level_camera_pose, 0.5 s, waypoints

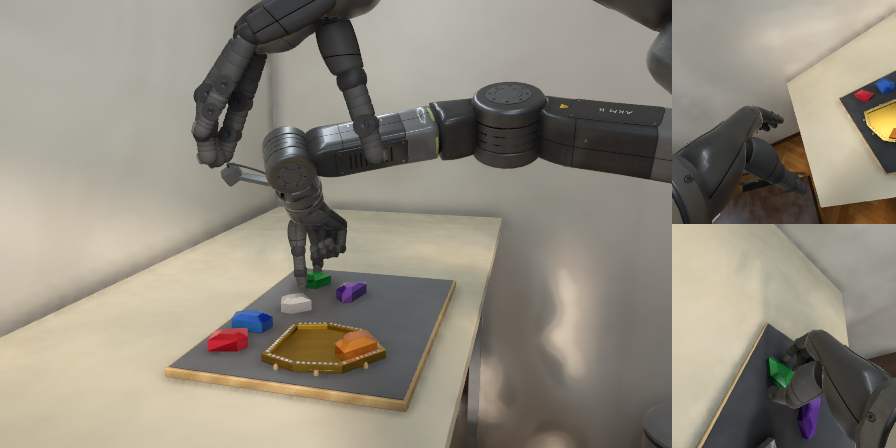R -44 291 946, 0 100 0, 34 0 94, 29, tips 15 16 125, 15 77 125, 6 43 74, -10 40 66, -22 39 60. L -30 44 465, 0 100 0, 99 0 -13, 96, tips 15 12 123, 21 -106 124, 4 -106 125, -13 -107 122, -28 -104 102. Camera 321, 0 22 98, 100 1 0
R489573486500600500534500594029t500500500i500500500m500500500r500500500l500500500 L492511366500600500599500487096t500500500i500500500m500500500r500500500l500500500

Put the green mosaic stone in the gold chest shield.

R489573486500600500535500594002t500513500i500488500
